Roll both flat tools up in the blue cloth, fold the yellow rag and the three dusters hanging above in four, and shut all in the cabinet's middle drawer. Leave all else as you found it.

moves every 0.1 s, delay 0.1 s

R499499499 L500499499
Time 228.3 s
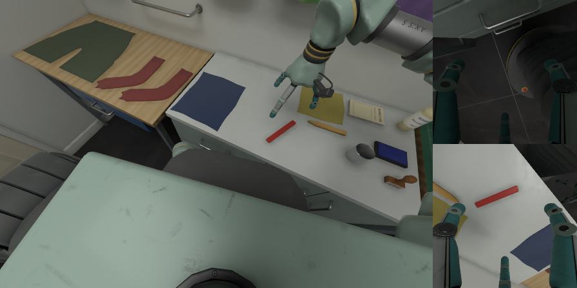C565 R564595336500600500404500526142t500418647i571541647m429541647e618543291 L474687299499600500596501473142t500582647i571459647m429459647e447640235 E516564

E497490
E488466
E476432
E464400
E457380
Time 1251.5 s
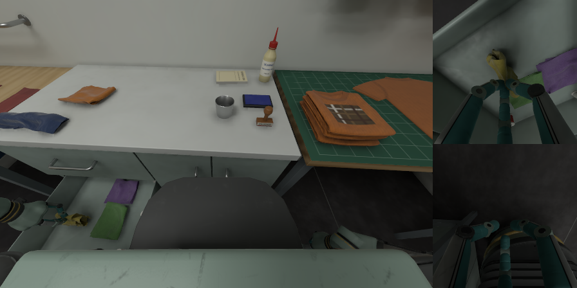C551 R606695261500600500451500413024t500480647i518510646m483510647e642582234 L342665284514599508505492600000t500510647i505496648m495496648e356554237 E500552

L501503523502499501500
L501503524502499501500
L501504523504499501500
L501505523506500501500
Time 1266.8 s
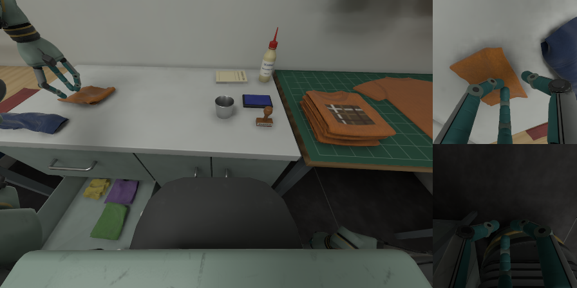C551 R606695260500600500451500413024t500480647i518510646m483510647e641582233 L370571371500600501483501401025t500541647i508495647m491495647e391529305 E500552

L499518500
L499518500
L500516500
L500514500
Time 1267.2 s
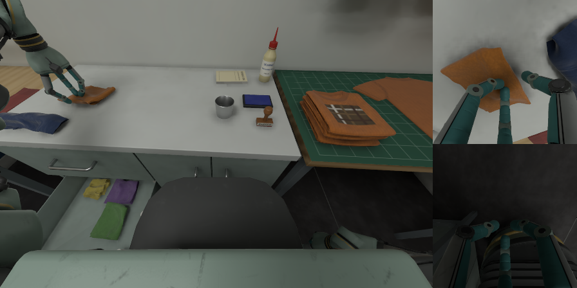C551 R606695260500600500451500413024t500480647i518510646m483510647e642582233 L369577371500600501482501402024t500541647i508495647m491495647e389533304 E500552

L500509500
hold
hold
hold
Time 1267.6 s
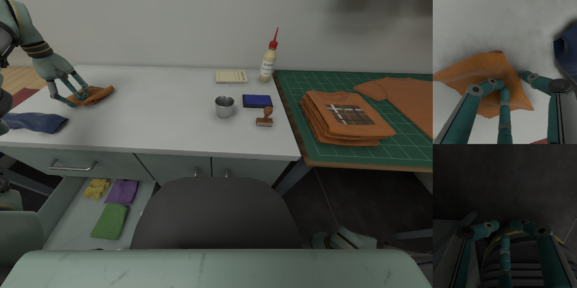C551 R606695260500600500451500413024t500480647i518510646m483510647e642582233 L369580372500600501482501402024t500541647i508495647m492495647e389535304 E500552

hold
L500500498500501500500
Lt500490500
Lt500495503
Lt500494502
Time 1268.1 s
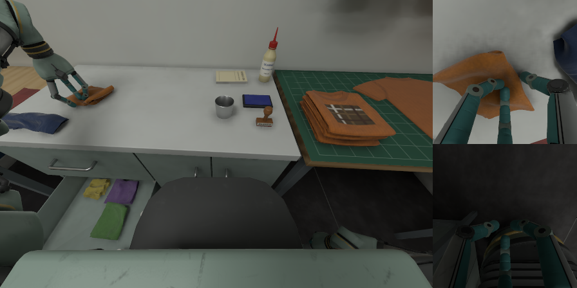C551 R606695260500600500451500413024t500480647i518510646m483510647e641582233 L369580372500600501481501402021t500536647i508495647m492495646e388535304 E500552

Lt500494502
Lt500492501
Lt500491500
Lt500489499
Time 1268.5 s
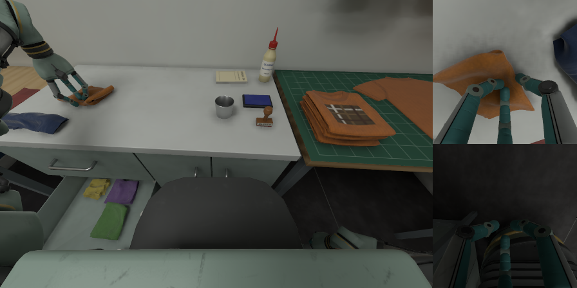C551 R606695260500600500451500413024t500480647i518510646m483510647e641582233 L369580372500600501481501402015t500527650i508495647m492495647e388535304 E500552

Lt500489498
Lt500488498
Lt500488497i501501500
Lt500488496
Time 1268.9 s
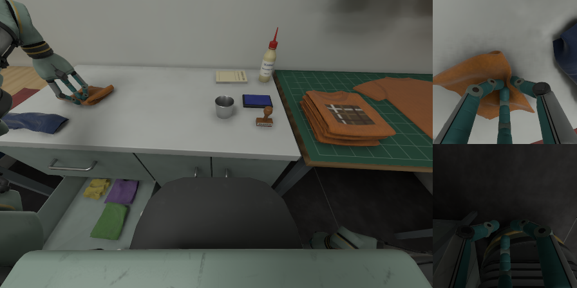C551 R606695260500600500451500413024t500480647i518510646m483510647e641582233 L369580372500600501481501402008t500516648i508494647m492494646e388535304 E500552

Lt500488496
Lt500489496
hold
hold
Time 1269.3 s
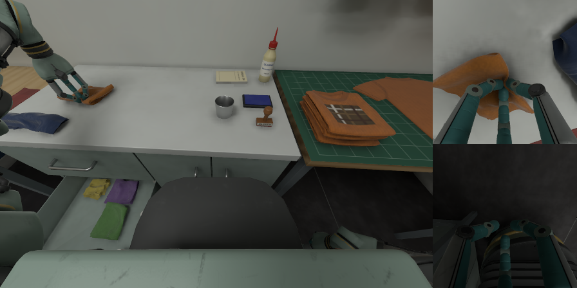C551 R606695260500600500451500413024t500480647i518510646m483510647e641582233 L369580372500600501481501402004t500510647i508493647m493493647e388535304 E500552

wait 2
Lt500499500i496505500m503505500
hold
Lt500499499i495505499
Li494505499m505505499
Li494505499m506505499
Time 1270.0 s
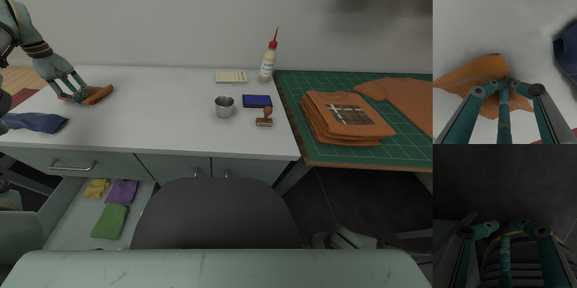C551 R606695260500600500451500413024t500480647i518510646m483510647e641582233 L369580372500600501481501402002t500513648i505496648m494495648e388535304 E500552

Li498502499
Lt500490496i490507493m510507493
Lt500483492i481511487m518511487
Lt500479489i476514481m523514481
Li476514482
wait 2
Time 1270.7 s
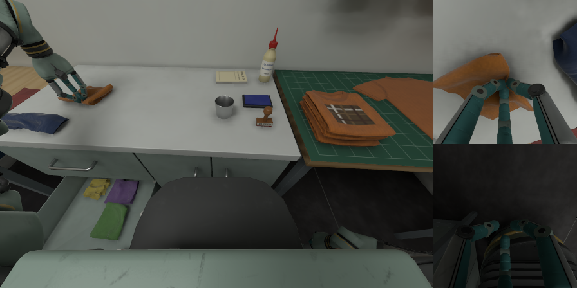C551 R606695260500600500451500413024t500480647i518510646m483510647e641582233 L369580372500600501481501402000t500511647i505497648m495496648e388534304 E500552

L500498499
L500495499501500499500
L500490500
L501485500502500499500
L501482499503500500500
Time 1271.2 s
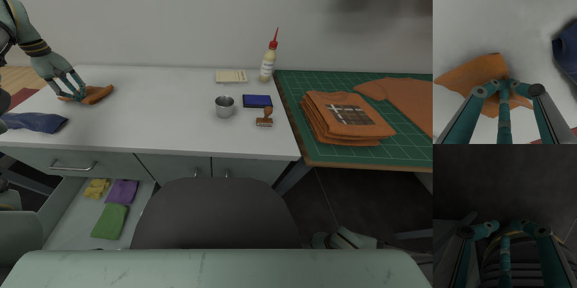C551 R606695260500600500451500413024t500480647i518510646m483510647e642582233 L369578372501600502481502402000t500511647i505497648m495496648e389533304 E500552

L501481499503500500500
L501481499
L501481499502500499500
L501481500502500499500
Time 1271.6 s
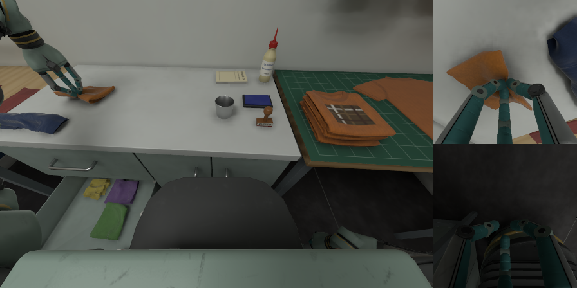C551 R606695260500600500451500413024t500480647i518510646m483510647e642582233 L369573372501600504481504402000t500511647i505497648m495496648e389531304 E500552

L501481499503500499500
L501481499
L501482499503500499500
L501484499
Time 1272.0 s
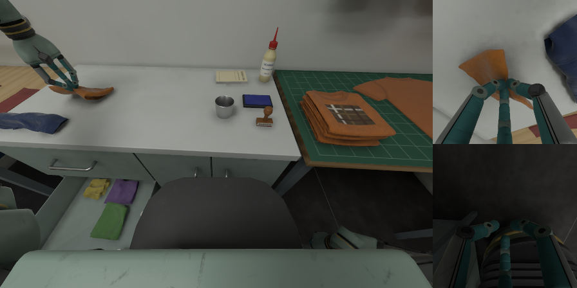C551 R606695260500600500451500413024t500480647i518510646m483510647e642582233 L370566372502600507481508402000t500511647i505497648m495496648e390527304 E500552

L501488499
L501492499501500500500
hold
hold
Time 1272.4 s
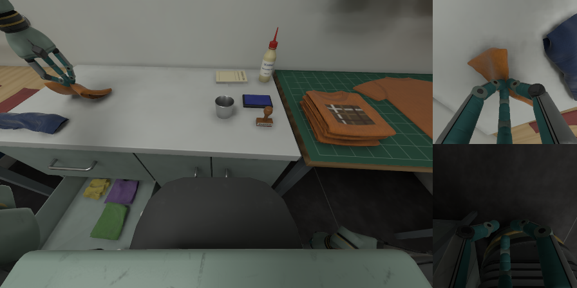C551 R606695260500600500451500413024t500480647i518510646m483510647e642582233 L370563373502600509481509402000t500511647i505497648m495496648e391525304 E500552

hold
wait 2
L501496498
L503491496
L505485494501500499500
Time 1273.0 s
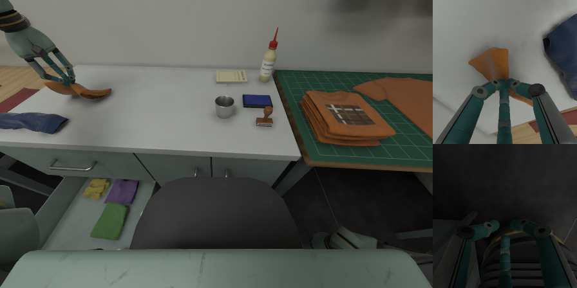C551 R606695260500600500451500413024t500480647i518510646m483510647e642582233 L370563372502600509481509402000t500511647i505497648m495496648e391525303 E500552

L508480493
L509478491501500499500
L511478491501500499500
L513481490
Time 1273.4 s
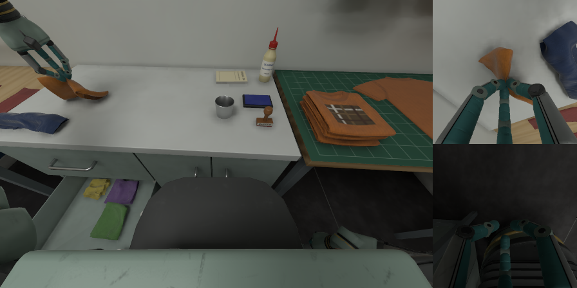C551 R606695260500600500451500413024t500480647i518510646m483510647e642582233 L373556370503599510481510402000t500511647i505497648m495496648e389522301 E500552

L514483489501500499500
L515485489
L516485488
L517486488500499499500
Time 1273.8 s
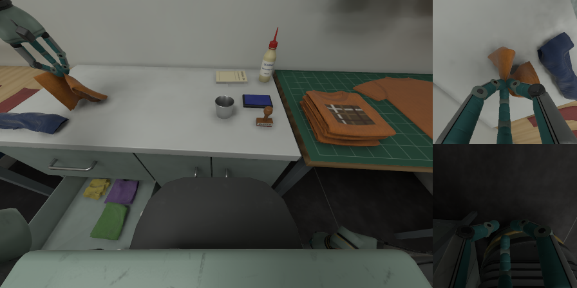C551 R606695260500600500451500413024t500480647i518510646m483510647e642582233 L378552367504599511481511402000t500511647i505497648m495496648e386520297 E500552

L518487487500499498500
L520489487
L521490486
L522492486
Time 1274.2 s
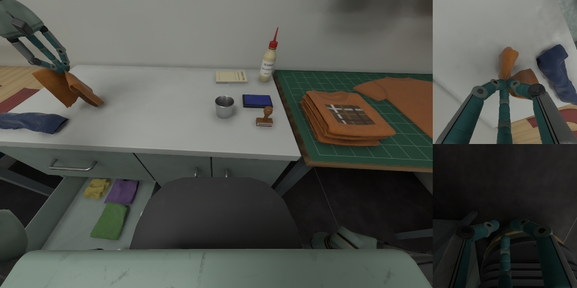C551 R606695260500600500451500413024t500480647i518510646m483510647e642582233 L384548364505599511483512402000t500511647i505497648m495496648e383519293 E500552

L521493487501499499500
L517495489
L513497491e496499494
L508498494
